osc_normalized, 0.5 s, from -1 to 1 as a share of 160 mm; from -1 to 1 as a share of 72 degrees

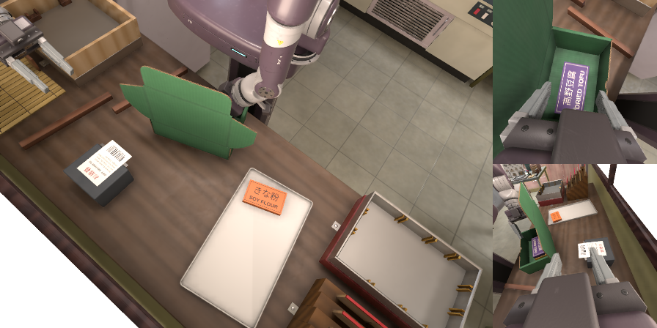R 504 -184 254, 0 88 -47, 100 0 0, 56. L 269 78 118, 17 -56 -81, -96 -28 -1, 88. Base. Camera 661 353 795, -41 -14 -90, -56 82 13

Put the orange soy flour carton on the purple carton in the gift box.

[0.003, 0.005, 0.000, 0.000, 0.000, 0.000, -0.19, -0.196, 0.663, 0.039, 0.002, 0.000, 0.000, -0.88, 0.000, 0.000, 0.000]
